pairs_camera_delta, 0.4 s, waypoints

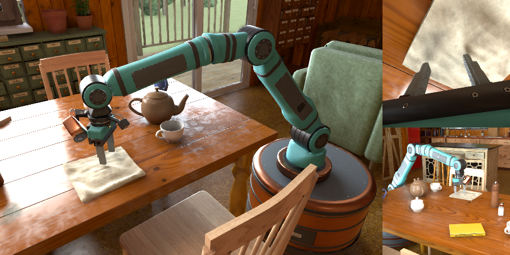R -279 89 942, 0 87 50, -14 49 -86, 61. Camera 1331, 0 -87 -49

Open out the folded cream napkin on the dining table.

position x=+0 y=+17 z=+10
